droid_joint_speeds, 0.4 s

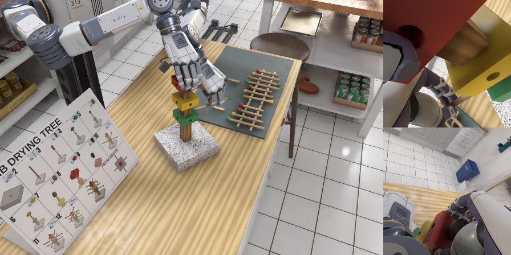R joints 98 14 -76 73 57 -94 67, 675 -43 290, 1 0 -100, 97 -24 1, 53, tips 16 13 124, 21 82 125, 4 81 125, -12 81 121, -27 89 109. L joints 85 14 -80 72 47 -81 44, 701 48 159, 4 24 -97, -99 16 -1, 3, tips 14 -37 124, 24 -54 125, 7 -56 124, -10 -43 56, -22 -42 51. Torso joints 696. Base. Camera 1229 -622 882, -48 52 -70, 73 68 1

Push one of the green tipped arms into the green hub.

[0.00, 0.00, 0.00, 0.00, 0.00, 0.00, 0.00, 0.60, 0.000, 0.000, 0.000, 0.000, 0.000, 0.000, 0.000, 0.000, 0.000, 0.000, 0.000, 0.000, 0.000, 0.000, 0.000, 0.01, -0.05, -0.02, -0.05, -0.04, -0.06, 0.07, 1.00, 0.000, 0.000, 0.000, 0.000, 0.000, 0.000, 0.000, 0.000, 0.000, 0.000, 0.000, 0.000, 0.000, 0.000, 0.000, 0.000, 0.000, 0.000, 0.000]
